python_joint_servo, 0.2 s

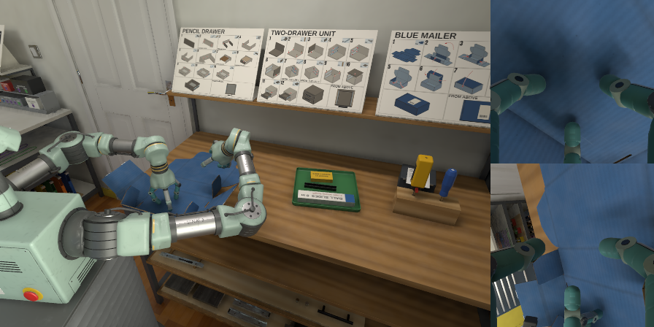R joints 60 67 -37 93 -102 84 -26, 565 -361 123, 50 57 -65, -72 -13 -68, 60, tips 0 -38 147, 33 19 147, -32 19 146. L joints 100 -19 -95 71 -111 102 26, 410 -208 24, 0 0 -100, 85 -52 0, 60, tips 0 38 147, 33 -19 147, -33 -19 147. Torso joints 203. Base. Camera -418 -634 738, 84 12 -53, 11 -99 -4
right.servo_j([1.042, 1.166, -0.644, 1.625, -1.778, 1.471, -0.461])
right.gripper.move(0.060)
right.move_thumb(0.000, -0.038, 0.147)
right.move_index(0.033, 0.019, 0.147)
right.move_middle(-0.032, 0.019, 0.146)
left.servo_j([1.739, -0.323, -1.664, 1.248, -1.929, 1.785, 0.450])
left.gripper.move(0.060)
left.move_thumb(0.000, 0.038, 0.147)
left.move_index(0.033, -0.019, 0.147)
left.move_middle(-0.033, -0.019, 0.147)
torso.move(0.203)
base.move(0.000, 0.000, 0.000)

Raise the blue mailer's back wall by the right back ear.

right.servo_j([0.960, 1.183, -0.628, 1.656, -1.754, 1.400, -0.453])
right.move_middle(-0.032, 0.019, 0.147)
left.servo_j([1.723, -0.322, -1.673, 1.252, -1.938, 1.773, 0.459])
left.gripper.move(0.070)
left.move_thumb(0.000, 0.043, 0.147)
left.move_index(0.037, -0.022, 0.147)
left.move_middle(-0.037, -0.022, 0.147)
